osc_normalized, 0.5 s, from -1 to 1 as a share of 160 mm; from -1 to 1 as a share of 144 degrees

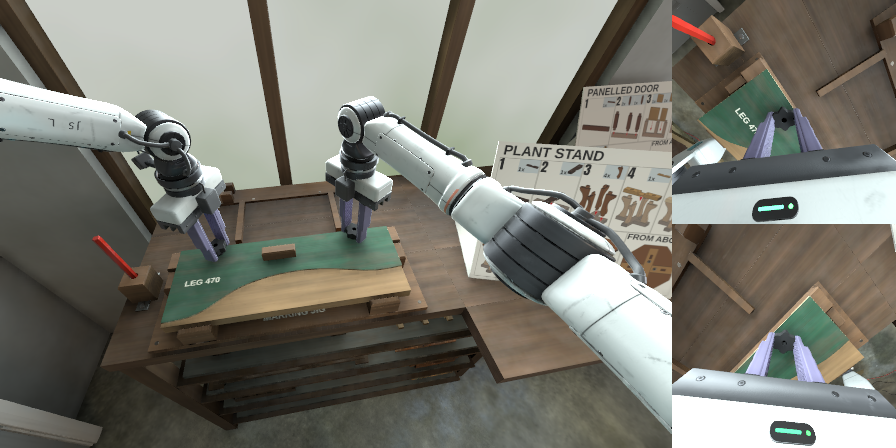R 576 11 87, 0 0 -100, -63 -77 0, 35. L 498 300 87, 0 0 -100, 98 -17 0, 35. Base. Head 6 46. Camera 151 8 546, 69 7 -72, 10 -100 0

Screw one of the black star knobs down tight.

[0.000, 0.003, -0.001, 0.000, 0.000, -0.435, 1.00, 0.000, 0.000, 0.000, 0.000, 0.000, 0.000, 1.00, 0.000, 0.000, 0.000, 0.000, 0.000]
